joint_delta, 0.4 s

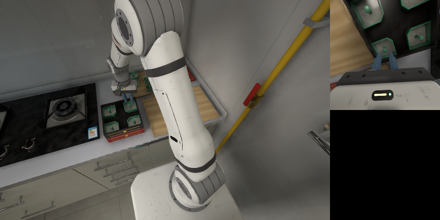R joints -17 27 111 0 42 33, 530 142 102, 1 0 -100, 27 96 0, 20. Torso joints 485. Base. Camera -8 126 688, 57 -19 -80, -32 -95 0

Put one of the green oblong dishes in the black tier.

R556582330501590504508 B500500500
